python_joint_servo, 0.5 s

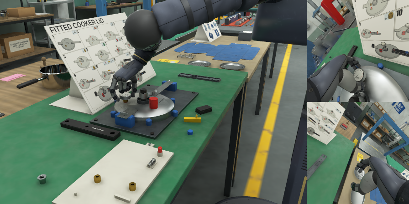R joints 85 102 -77 124 -100 62 -154, 419 -437 312, 0 0 -100, 100 0 0, 40, tips 15 19 124, 24 75 125, 6 74 125, -10 40 66, -21 39 60. L joints 62 46 -90 105 35 -97 127, 505 282 72, 1 -1 -100, -44 -90 0, 48, tips 15 -15 125, 24 -78 125, 6 -78 125, -10 -40 66, -21 -39 60. Torso joints 815. Camera -138 1005 457, 53 -75 -39, -82 -58 -1
right.servo_j([1.481, 1.780, -1.350, 2.170, -1.750, 1.074, -2.689])
right.gripper.move(0.040)
right.move_thumb(0.015, 0.019, 0.124)
right.move_index(0.024, 0.075, 0.125)
right.move_middle(0.006, 0.074, 0.125)
right.move_ring(-0.010, 0.040, 0.066)
right.move_little(-0.021, 0.039, 0.060)
left.servo_j([1.081, 0.808, -1.570, 1.826, 0.616, -1.698, 2.220])
left.gripper.move(0.048)
left.move_thumb(0.015, -0.015, 0.125)
left.move_index(0.024, -0.078, 0.125)
left.move_middle(0.006, -0.078, 0.125)
left.move_ring(-0.010, -0.040, 0.066)
left.move_little(-0.021, -0.039, 0.060)
torso.move(0.815)

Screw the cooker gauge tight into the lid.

right.servo_j([1.481, 1.780, -1.349, 2.169, -1.749, 1.074, -2.690])
right.gripper.move(0.041)
right.move_ring(-0.010, 0.040, 0.065)
left.servo_j([1.043, 0.670, -1.446, 1.622, 0.793, -1.932, 2.538])
left.gripper.move(0.037)
left.move_thumb(0.015, -0.019, 0.125)
left.move_index(0.024, -0.071, 0.125)
left.move_middle(0.006, -0.071, 0.125)
left.move_little(-0.021, -0.039, 0.059)
